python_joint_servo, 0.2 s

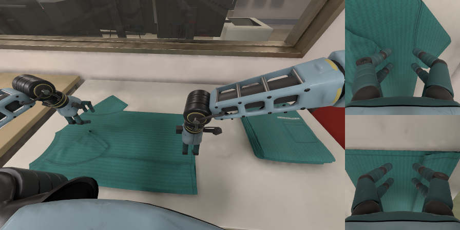R joints 126 9 -119 115 -66 57 79, 344 13 82, 5 1 -100, -98 -20 -5, 39, tips 19 -28 131, 19 28 131, -19 28 131, -19 -28 131. L joints 97 113 -97 119 -98 75 18, 360 513 82, 29 6 -96, 94 19 30, 39, tips 19 28 131, 19 -28 131, -19 -28 131, -19 28 131. Torso joints 563. Base. Head 15 50. Camera 126 22 509, 62 17 -77, 26 -97 0
right.servo_j([2.202, 0.160, -2.076, 2.015, -1.154, 1.003, 1.380])
right.gripper.move(0.039)
right.move_thumb(0.019, -0.028, 0.131)
right.move_index(0.019, 0.028, 0.131)
right.move_middle(-0.019, 0.028, 0.131)
right.move_ring(-0.019, -0.028, 0.131)
left.servo_j([1.697, 1.976, -1.687, 2.072, -1.710, 1.308, 0.310])
left.gripper.move(0.039)
left.move_thumb(0.019, 0.028, 0.131)
left.move_index(0.019, -0.028, 0.131)
left.move_middle(-0.019, -0.028, 0.131)
left.move_ring(-0.019, 0.028, 0.131)
torso.move(0.563)
base.move(0.000, 0.000, 0.000)
head.move(0.262, 0.873)

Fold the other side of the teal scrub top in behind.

right.servo_j([2.177, 0.154, -2.085, 1.962, -1.153, 1.014, 1.339])
left.servo_j([1.691, 1.900, -1.692, 2.002, -1.697, 1.316, 0.315])
left.gripper.move(0.040)
head.move(0.260, 0.872)
